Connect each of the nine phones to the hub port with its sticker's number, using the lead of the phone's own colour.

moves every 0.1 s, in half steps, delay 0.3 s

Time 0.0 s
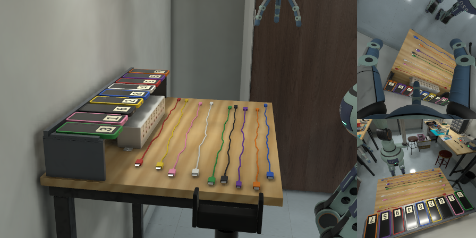C518 R592539659500600500484500401142t500418647i571541647m429541647e656440612

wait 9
R500500497t500501500i499500500m501500500
R499500487500502500500t500512500i490494500m510494500
R496500475500506500500
R494500467500508500500t500511499i491495499m509495499
R493500461502510501500t500507499i491495499m509495499
R490500449500512503500t500506500i490495500m510495500
R489500436499516502500t500505500i490494500m510494500
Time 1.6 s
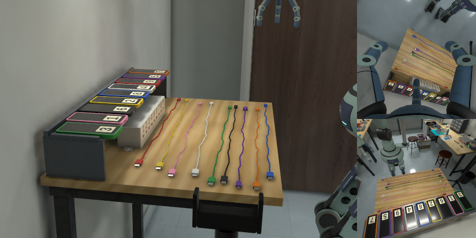C518 R592539656500600500481500402126t500429647i561535647m439535647e657440612

R487500425500522503500t500506500i489494500m511494500
R487500418500524503500t500507500i490494500m510494500
R486500416500524503500t500508500i490494500m510494500
R486500419499524502500t500508500i490494497m510494497
R488500428499520502500t500508500i490494493m510494493
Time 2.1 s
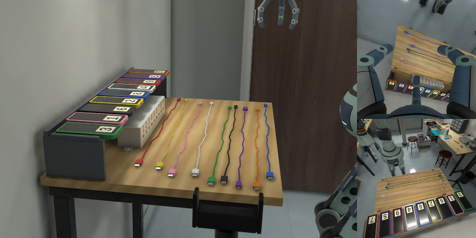C518 R589539639498600502466501406098t500439646i547528647m453528647e663439609

R489500439499516502500t500509500i490494489m510494489
R491500450499514502500t500510500i489494489m511494489
R492500460499510502500t500512494i490494492m510494492
R493500465499508502500t500512490i490494496m510494496
R495500472499506502500t500512487i492495499m508495499
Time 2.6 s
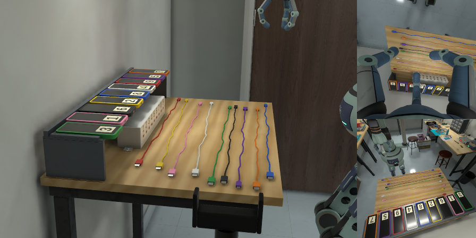C518 R585539619497600503448501414065t500451647i531518638m469518638e666439611

R497500483t500511491i489494500m511494500
Rt500509495i496497500m504497500
Rt500507499i495497500m505497500
Rt500505500i497498500m503498500
Rt500504500
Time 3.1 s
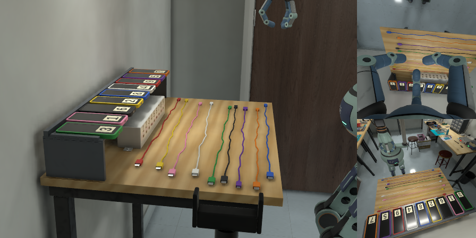C518 R584539611496600503444500417031t500470633i518510633m482510633e666439612

Rt500507500
B501503500
Rt500505500 B503508500
Rt500500499i499500499m501500499 B505513500
Rt500503498i495497497m505497497 B507518501
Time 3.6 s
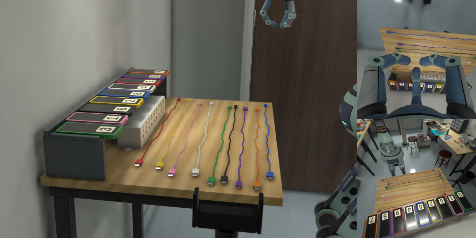C518 R584539611496600503444500417019t500479633i514508633m486508633e666439612

Rt500503500i500500499m500500499 B509523501
Rt500503499i496498498m504498498 B511527501
Rt500501501i502501501m498501501 B512530501
Ri502501501m498501501 B513532501
B514535501
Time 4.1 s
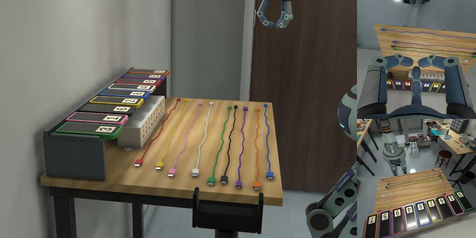C518 R579539603496600503444500417012t500484632i511507631m489507631e661439604

B514535501
B514535501
B514535501
B514534501
B513532501
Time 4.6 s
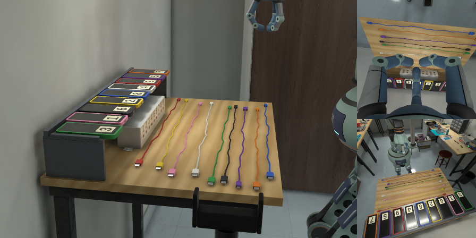C518 R568539585496600503444500417015t500484633i513507632m487507632e651439587

B511530500
B510526500
B509522501
B507517501
B505512500
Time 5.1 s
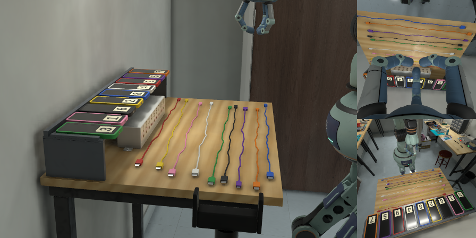C518 R559539568496600503444500417015t500484633i513508632m487508632e641439571

B503507500
hold
hold
hold
hold
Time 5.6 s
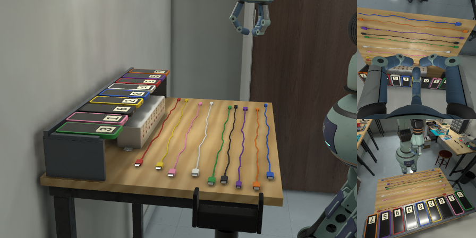C518 R555539561496600503444500417015t500484633i513508632m487508632e636439563

hold
R500504500
R503516500e500514500
R503532500e502534501
R503544500e500548500
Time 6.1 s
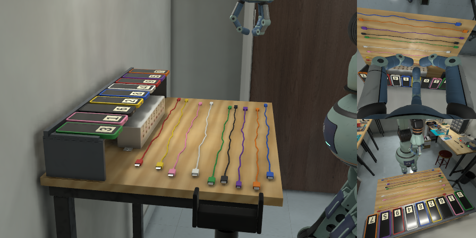C518 R555539562496600503444500417015t500484633i513508632m487508632e636439563

R503548500500500500500e497548500
R500544500e499544502
R496542502e500542500
R497536500e503542500
R500536500e502542501
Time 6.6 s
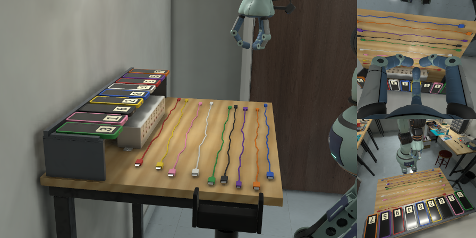C518 R556550562496600503444500417015t500484633i513508632m487508632e636448563

R500538500e502540501
R497534500e502540501
R497522500e506534502
hold
hold
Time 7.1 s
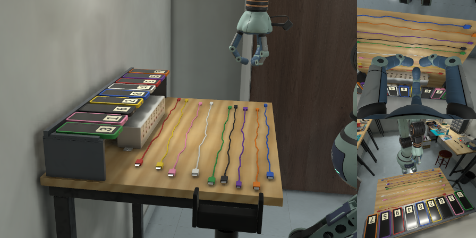C518 R555561562496600503444500417015t500484633i513508632m487508632e636459563

hold
R500502500500500500500
hold
R501504496
R502510484
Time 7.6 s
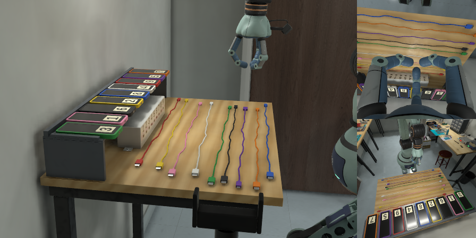C518 R555563562496600503444500417015t500484633i513508632m487508632e637464563

R503516475500494500500
R504520466500482500500
R504520463500472500500
R504520463500466500500
R505520465500464500500
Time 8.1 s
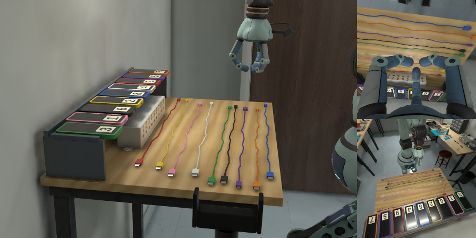C518 R555565558496600503448500415015t500484633i513508632m487507632e636464563

R505520465499464502500
R504518466497464500500
R505518469498464499500
R505518469500464500500
R503518468500464500500
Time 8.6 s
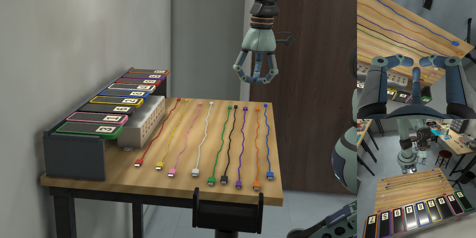C518 R557570548494600501478500403015t500484633i513508632m487507632e634464564

R505516469498464499500
R504516471498464499500
R504516471500464500500
R504516471499464502500
R504516471499466502500
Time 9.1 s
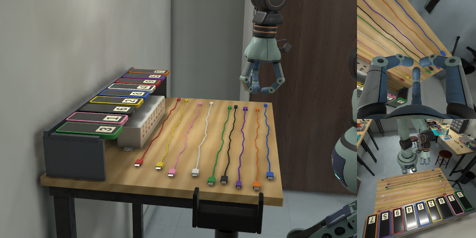C518 R558575539495600499513500401015t500484633i513508632m487507632e630464564

R505516472498466499500
R504516471498464499500
R502516472500464500500
R504518471500464500500
R504516471500464500500
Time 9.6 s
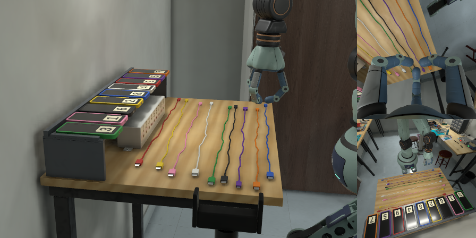C518 R559579531496600497545500411015t500484633i513508632m487507632e626465563

R505516469500464500500
R504518471498464499500
R502518470498464499500
R503518468499464502500
R504518466499464502500
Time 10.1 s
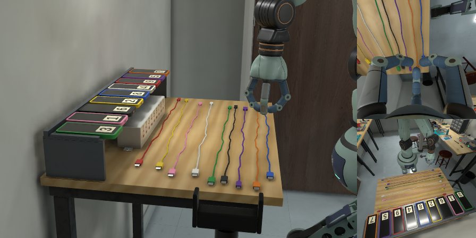C518 R560584522497600497573500432015t500484633i513508632m487507632e621466560

R506520467498464499500
R504520466498464499500
R503522465500466500500
R503526468500468500500
R504532473500476500500
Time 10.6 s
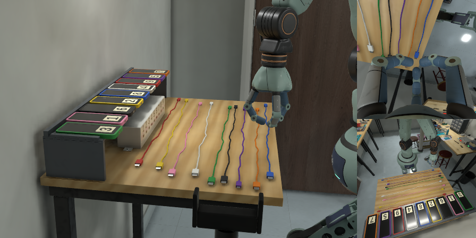C518 R562589513498600495592500461015t500484633i513508632m487507632e615468556

R503530482499484502500
R501516491
hold
hold
R502516504498498499500
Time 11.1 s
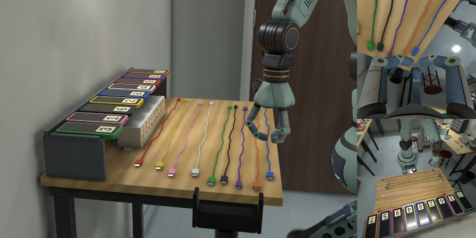C518 R562597506499600495599500484015t500484633i513508632m487507632e608471550

R505532506500496500500
R507542505500494500500
R508546503500492500500
R508550503500492500500
R508550503500492500500
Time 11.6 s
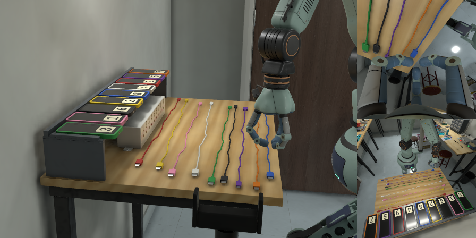C518 R563601507499600494599500486015t500484633i513508632m487507632e606472549

R505544503
R503536502500498500500
R502528501500498500500
R502524501
R500522500
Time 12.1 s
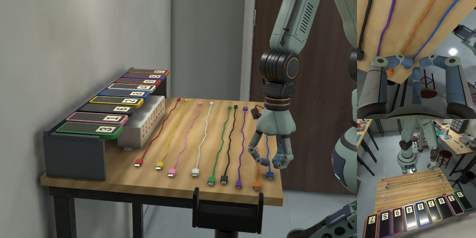C518 R565614508500600494600500492015t500484633i513508632m487507632e598477543

R500520500
R500518500
R501522498
Rt500502500i497498500m504497498
Rt500506498i492495497m509494495
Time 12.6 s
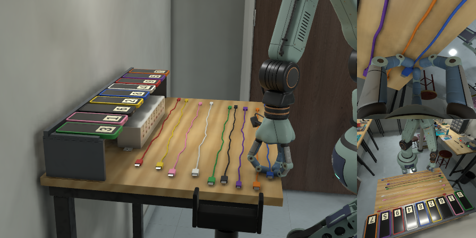C518 R565619508500600494600500493014t500485631i513507630m487508632e594480541

Rt500510495i487492492m515491490
Rt500508497i491495494m510494493
Rt500506499i494496497m506496496
Rt500503501i497498500m502498499
R504506501t500501503i500500502m499500502
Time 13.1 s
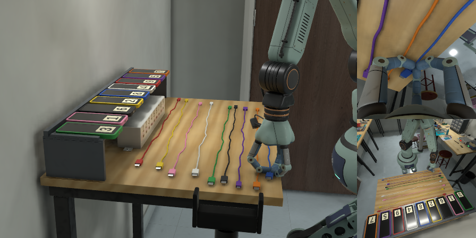C518 R565620508499600494600500493002t500489627i507504627m494504627e594480540

R504498501t500499503i502501503m497501502
Rt500500502i501500502m498500501
Rt500502501i500499501m501499500
Ri498499499
Rt500503500i498498499m503498499
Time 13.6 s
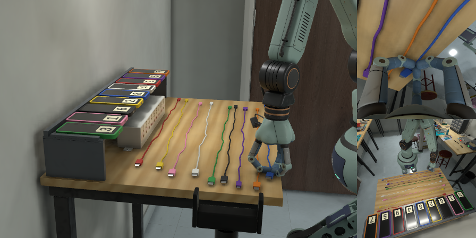C518 R565619508499600494600500493004t500489630i508505629m493505629e594480541

Rt500501501i500500501m501499500
R503500500
R501496498
R500490500t500502500i499499500
R500482500m502498499
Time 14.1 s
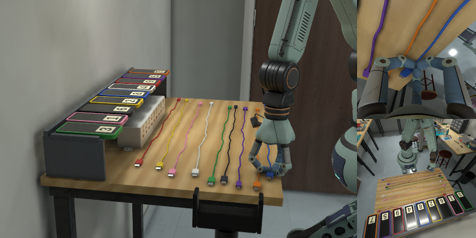C518 R565619508500600494600500493003t500489630i508505630m493505630e594480541

R500478500t500503499i498498499
R500474500t500504498i497498498m504497498
R500472500i496497498m504497497
R500482500t500505497i495497497m505497496
Ri494496496m505496496
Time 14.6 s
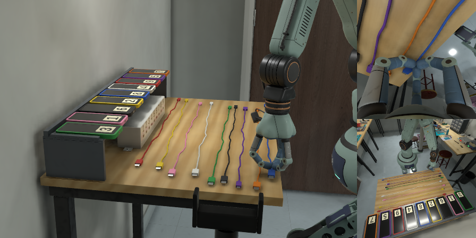C518 R565615508500600494600500493002t500490631i507505630m493504631e597478542

Rt500506497i493496496m506496496
Rt500507496i492495495m507495495
hold
Rt500507495m508495494
Rt500508495i491495494
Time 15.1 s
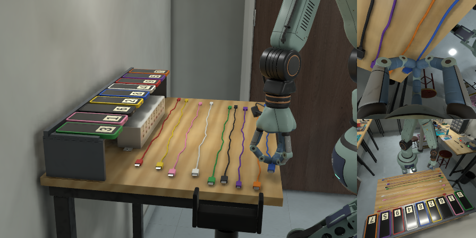C518 R565612508500600494600500493001t500491632i507504631m494504631e599476544

hold
hold
hold
Rm508494493
hold
